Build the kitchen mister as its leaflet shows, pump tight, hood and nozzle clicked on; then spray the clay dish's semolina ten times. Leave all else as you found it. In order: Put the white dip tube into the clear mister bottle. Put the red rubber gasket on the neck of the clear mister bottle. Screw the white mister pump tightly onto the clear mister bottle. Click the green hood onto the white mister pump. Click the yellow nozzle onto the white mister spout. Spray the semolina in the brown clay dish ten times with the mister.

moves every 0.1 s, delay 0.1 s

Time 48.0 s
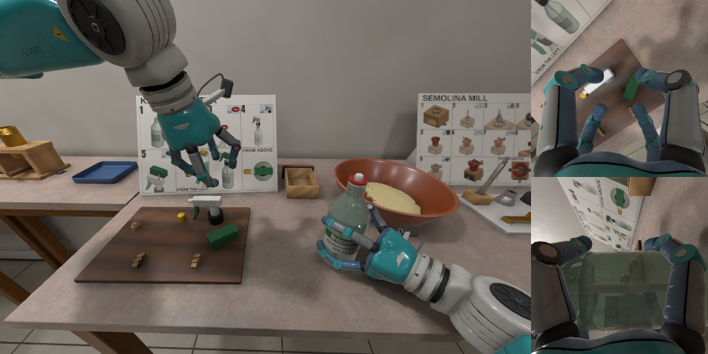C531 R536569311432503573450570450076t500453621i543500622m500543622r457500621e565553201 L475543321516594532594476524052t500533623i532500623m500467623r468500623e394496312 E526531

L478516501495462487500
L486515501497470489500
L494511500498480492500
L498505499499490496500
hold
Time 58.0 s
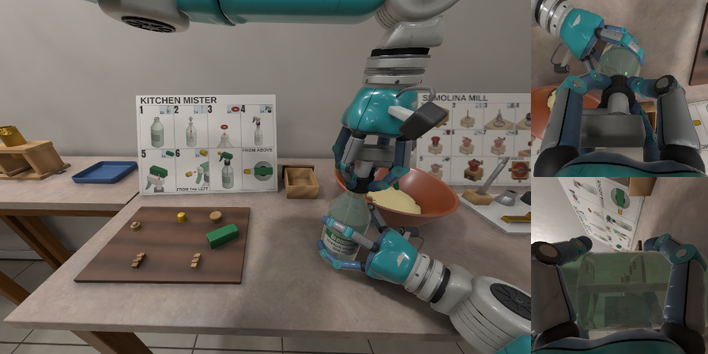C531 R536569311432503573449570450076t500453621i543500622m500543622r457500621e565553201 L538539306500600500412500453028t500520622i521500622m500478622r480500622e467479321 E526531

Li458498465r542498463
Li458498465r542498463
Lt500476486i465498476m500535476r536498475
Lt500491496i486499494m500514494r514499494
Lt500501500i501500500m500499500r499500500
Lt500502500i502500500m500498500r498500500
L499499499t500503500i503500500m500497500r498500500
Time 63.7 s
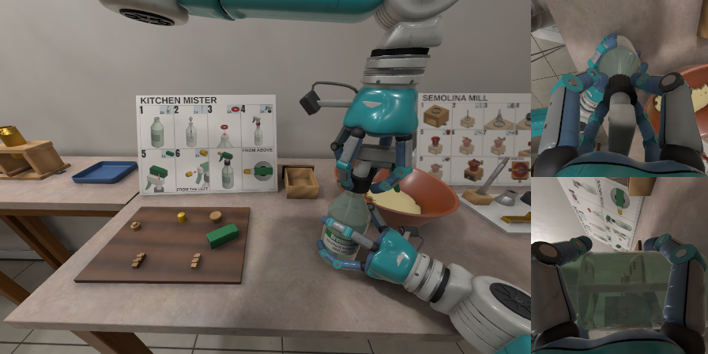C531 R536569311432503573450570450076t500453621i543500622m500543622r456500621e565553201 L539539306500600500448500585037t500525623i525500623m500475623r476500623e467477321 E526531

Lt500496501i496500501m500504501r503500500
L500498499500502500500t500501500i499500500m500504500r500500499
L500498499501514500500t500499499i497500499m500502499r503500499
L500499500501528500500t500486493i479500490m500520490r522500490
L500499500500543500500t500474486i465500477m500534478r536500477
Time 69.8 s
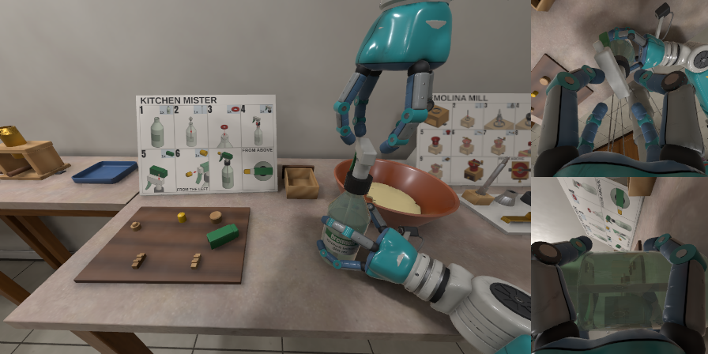C531 R536569311432503573450570450076t500454621i543500622m500543622r456500621e565553201 L539522306500600500597500525048t500530623i531500623m500469623r469500623e467460320 E526531

L499499499499442500500
L499498499499442499500
L500498499500443500500
L500498499500443500500
L500498499499443500500
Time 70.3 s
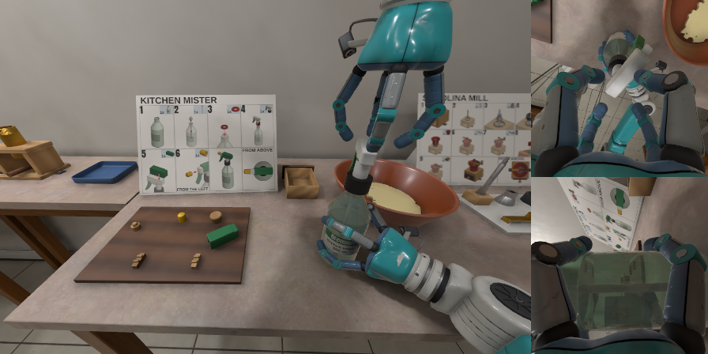C531 R536569311432503573450570450076t500454621i543500622m500543622r456500621e565553201 L539522306500600500525500597048t500530623i531500623m500469623r469500623e468457319 E526531

L499498500499444500500
L500498500500450500500
L500500499500461500500
L500509499499478500500
L499520499500492500500e504507500
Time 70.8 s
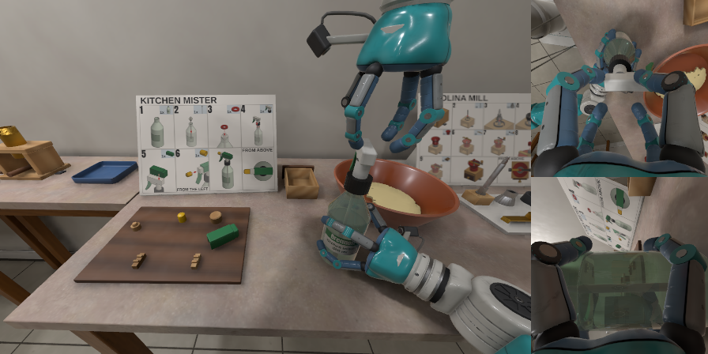C531 R536569311432503573450571450076t500454621i543500622m500543622r456500621e565553201 L539524306500600500450500587048t500530623i531500623m500469623r469500623e468456319 E526531

L499530500
L500534499500500500500
L500528499
L500517499
L499507500
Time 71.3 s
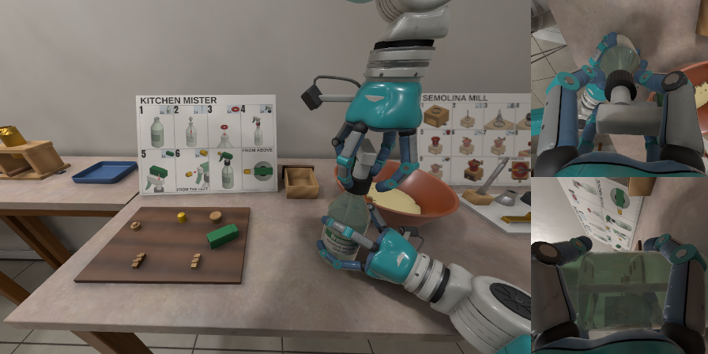C531 R536569311432503573450570450076t500454621i543500622m500543622r456500621e565553201 L539538306500600500449500586048t500530623i531500623m500469623r469500623e470462319 E526531

hold
hold
L500498499
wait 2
Lt500495500i495500500m500505500r505500500
hold
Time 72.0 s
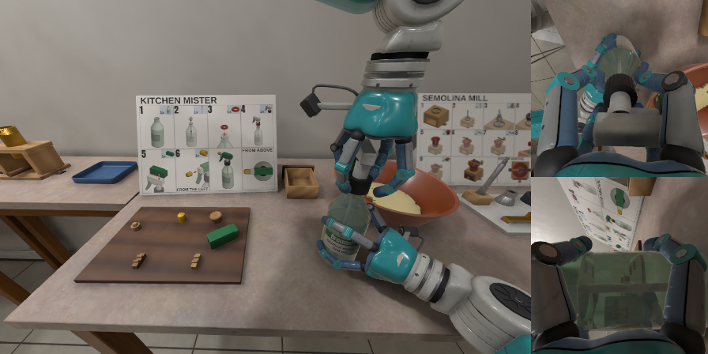C531 R536569311432503573450570450076t500454621i543500622m500543622r456500621e565553201 L539540306500600500449500586046t500530623i530500623m500470623r470500623e470463319 E526531

Lt500494500i495500500r505500500
Lt500494500i495500500m500505500r505500500
Lt500495500i495500500m500505500r505500500
Lt500499500i495500500r505500500
Lt500501499i494500500m500505500r505500500
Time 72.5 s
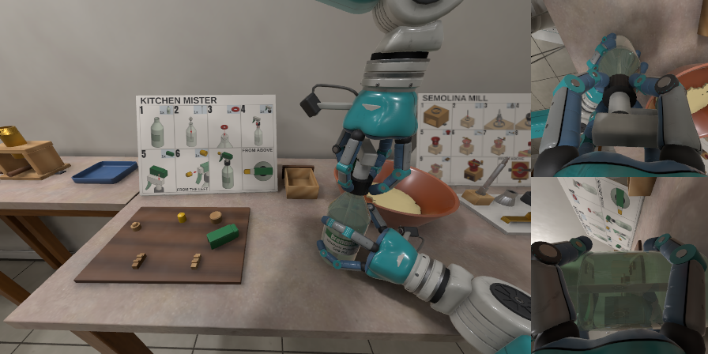C531 R536569311432503573450570450076t500454621i543500622m500543622r456500621e565553201 L539540306500600500449500586033t500523624i524500624m500477623r477500623e470463319 E526531

Lt500498499i498500499m500501500r501500500
Lt500484493i480500490m500518491r519500491
Lt500472485i465500476m500533478r535500477
Lt500465476i456500462m500542464r543500462
Li457500464r542500464
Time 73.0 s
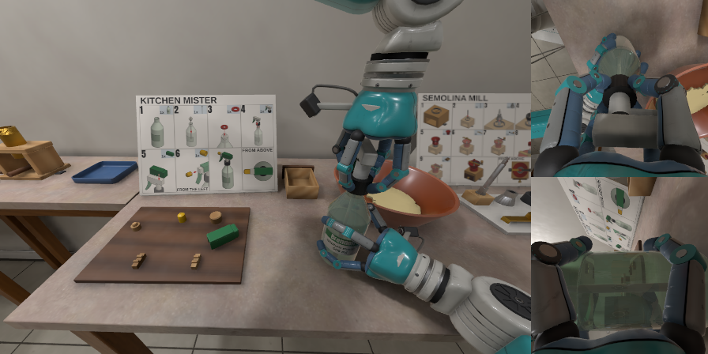C531 R536569311432503573450570450076t500454621i543500622m500543622r456500621e565553201 L539540306500600500449500586029t500521623i521500623m500479622r479500623e470463319 E526531

L500497499500507500500t500467477m500541466
L500497499500520500500i458500465r541500465
L500497499500535500500t500472482i463500473m500536474r537500473
L500497499501547500500t500476486i467500479m500531480r532500479
L500498499501553500500
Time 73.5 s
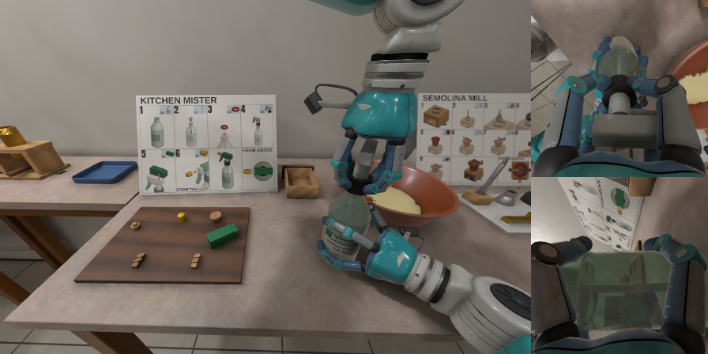C531 R536569311432503573449570450076t500454621i543500622m500543622r456500621e565553201 L539540306500600500494500600028t500521623i521500623m500479622r479500622e470465319 E526531

L500498499500555500500
L500498499500556500500
L500498499501556499500
L499498499501556499500
L499498499500555500500
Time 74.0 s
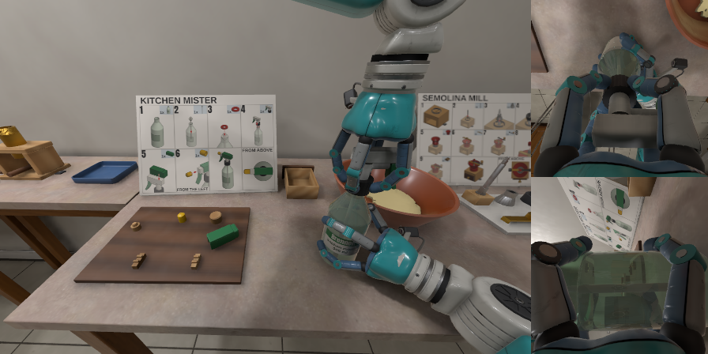C531 R536569311432503573449570450076t500454621i543500622m500543622r456500621e565553201 L539540306500600500582500557029t500521623i521500623m500479622r479500623e469467320 E526531

L500498499500555500500
L500498499501556500500
L500498499501556500500t500474485i465500476m500533477r534500476
L500498499501556500500t500475485i466500477m500533478r533500477
L500498499500556500500t500476486i467500478m500532479r532500478
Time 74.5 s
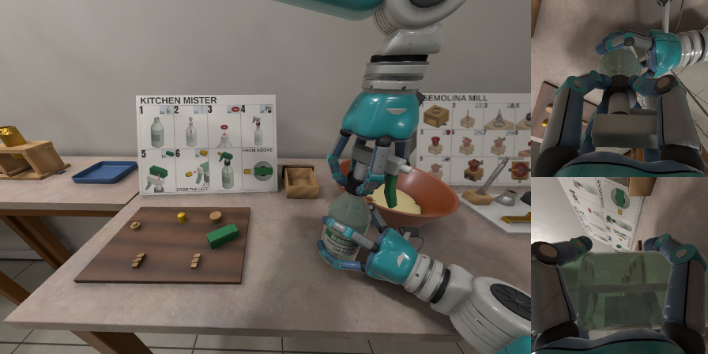C531 R536569311432503573449570450076t500454621i543500622m500543622r457500621e565553201 L539540306500600500591500459029t500521623i521500623m500479622r479500622e469469320 E526531

L500497499500555500500t500473483i463500473m500535475r536500474
L500498499501555500500t500473484i464500475m500534476r535500475
L500498499501556500500t500476486i467501478m500532479r532501478
L500497499500556500500t500473483i464500474m500535475r536500474
L500498499500556500500t500470480i460500469m500538470r539500469e500498500
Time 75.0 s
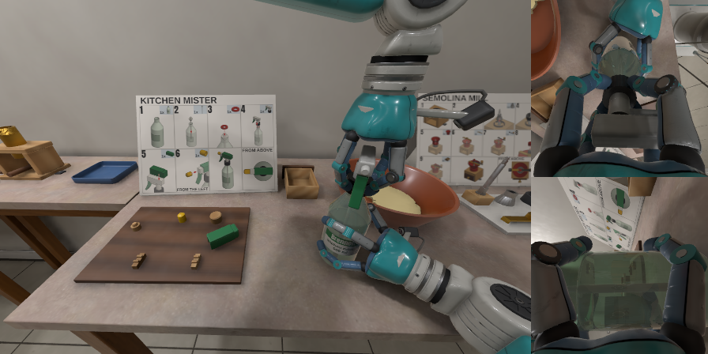C531 R536569311432503573449570450076t500454621i543500622m500543622r456500621e565553201 L539540306500600500522500402029t500521623i521500623m500479622r479500622e469470320 E526531

L500498499501556500500t500468477i458500464m500541466r541500464
L500497499501556500500
L500497499500552500500t500470480i460500468m500539470r539500468
L500497499500545500500t500469479i459500467m500539468r540500467
L500497499500539500500t500468478i458500465m500541466r541500465
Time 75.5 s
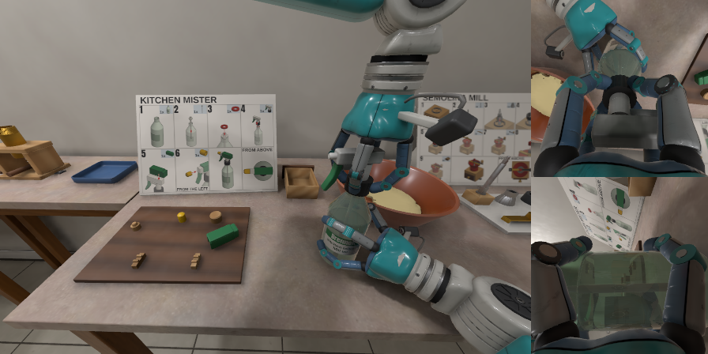C531 R536568311432503573449570450076t500454621i543500622m500543622r456500621e565553201 L539540306500600500425500433028t500521622i521500623m500479622r479500622e469470320 E526531

L500497499501535499500
L500497499501530499500
L499497499500525500500
L499498499500520500500
L500498499500516500500
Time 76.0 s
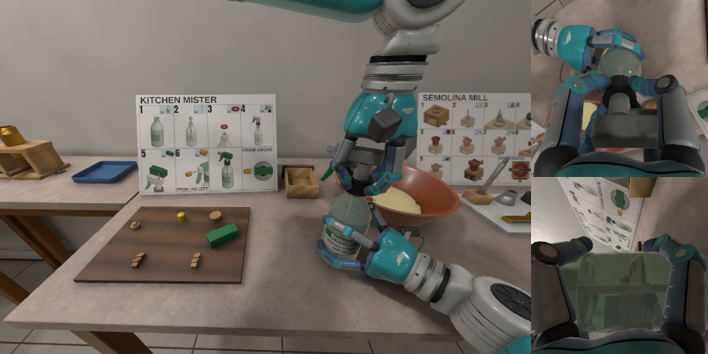C531 R536568311433503574449571451072t500456620i540500621m500541621r458500621e564553201 L539540306500600500402500478028t500521622i521500622m500479622r479500622e468471320 E526531

Rt500536489i452501477m499451477r550501477 L499498500501512500500
L499498500501510500500
L499498500500508500500
hold
hold
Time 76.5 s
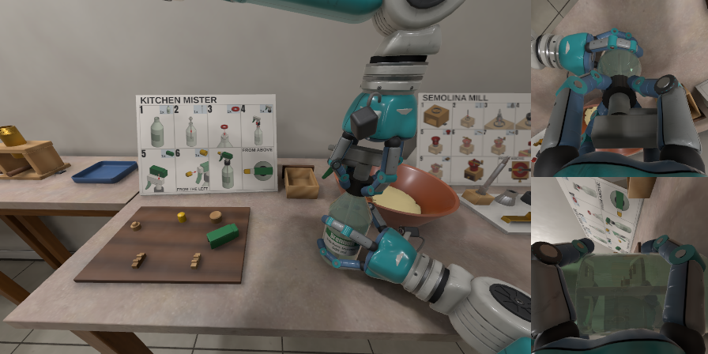C531 R536568311433503574449570451072t500456620i540500620m500541621r458500621e564553200 L539540306500600499400500491028t500521622i521500622m500479622r479500622e468471320 E526531

L499498499501509500500
Ri453501477m499452476r549501477 L499498499501515500500
Ri453501477m499452476r549501477 L500498500501516500500
Ri453501477m499452476r549501477 L500498500500514500500
Ri453501478m499452477r549501477 L500498499500510500500
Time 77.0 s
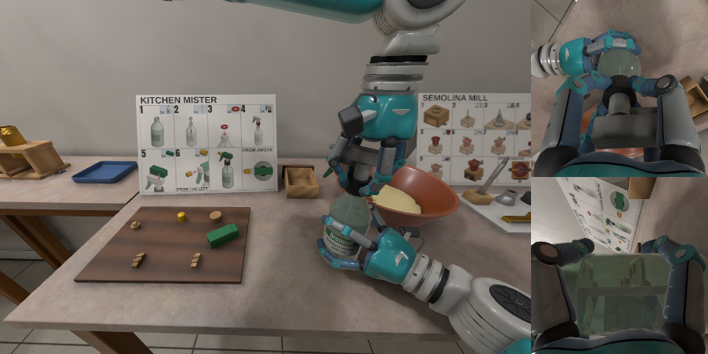C531 R535568311434504575448570451070t500457620i538500620m500540620r459500620e564553200 L539540306500600500400500507028t500521622i521500622m500479622r479500622e469471320 E526531

Ri455501479m499453478r548501478 L499498500
Ri455501479m498453478r548501478
Ri455501479m498453478r548501478
Ri455501479m498453478r548501478 Lt500475485i465501476m500534477r534501476
Ri455501479m498453478r548501478 Lt500491496i486500494m500513494r514500494
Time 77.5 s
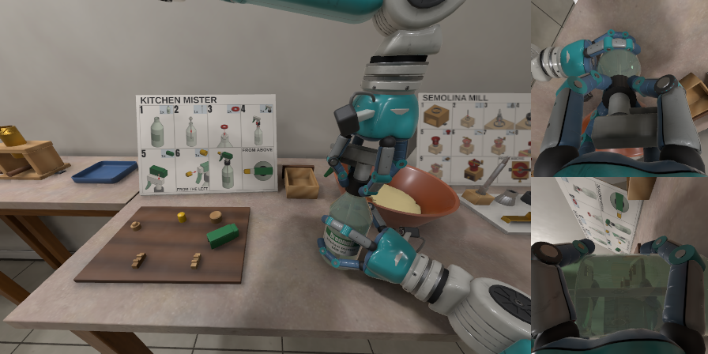C531 R535568311434504575448570451070t500457620i538500620m500540620r459500620e564553200 L539540306500600500400500509028t500521622i521500623m500479622r479500622e469471320 E526531

Ri455501479m498453478r548501478 Lt500501500i501500500m500499500r499500500
Ri455501479m498453478r548501478 Lt500502500i502500500m500498500r498500500
Ri455501479m498453478r548501478 Lt500503500i502500500m500498500r497500500
Ri455501479m498453478r548501478 Lt500504500i502500500m500497500r496500500
Ri455501479m498453478r548501478 Lt500513500i511500499m500488500r488500500
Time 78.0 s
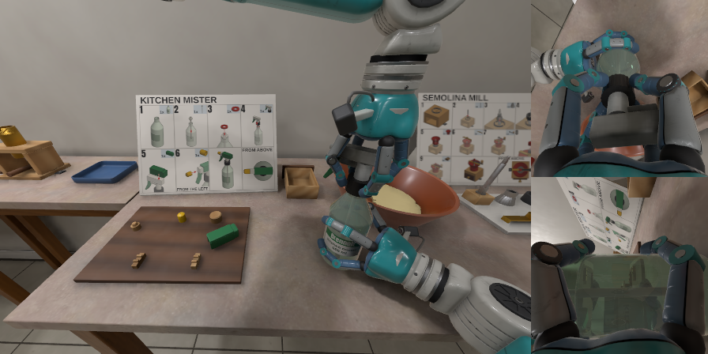C531 R535568311432503574450571450070t500457620i538500620m500540620r459500620e564553201 L539540306500600500401500512036t500525623i526500623m500476623r476500623e469471320 E526531

Ri455501479m498453478r548501478 Lt500511500i513500499m500486500r488500500
Ri455501479m498453478r548501478 Lt500508500i511500499m500490500
Ri455501479m498453478r548501478 Li504500500m500496500
Ri455501479m497453478r548501478 L500497499
Ri455501479m497453478r548501478 L500491499
